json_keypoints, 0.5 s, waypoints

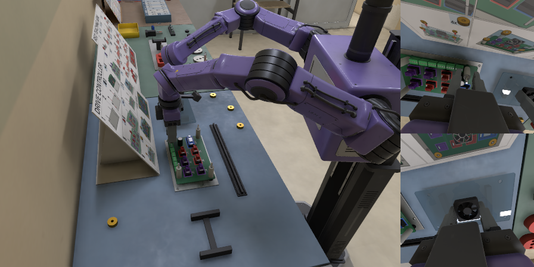R 572 -193 41, 0 0 -100, 24 -97 0, 52. L 571 12 58, 0 0 -100, 23 -97 0, 28. Base. Camera 478 766 696, 0 -77 -64, -100 -2 3
{"right": {"points": [572.2, -192.6, 160.8, 563.7, -158.0, 40.7, 580.7, -227.7, 40.8]}, "left": {"points": [570.4, 11.2, 178.4, 576.1, -11.8, 58.3, 564.9, 34.9, 58.4]}, "base": [0.0, 0.0, 0.000]}

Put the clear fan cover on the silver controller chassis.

{"right": {"points": [558.0, -133.4, 237.9, 550.1, -103.5, 117.9, 565.2, -163.3, 117.8]}, "left": {"points": [570.1, 74.7, 242.4, 575.7, 50.5, 122.6, 564.0, 97.1, 122.3]}, "base": [0.0, 0.0, -0.001]}
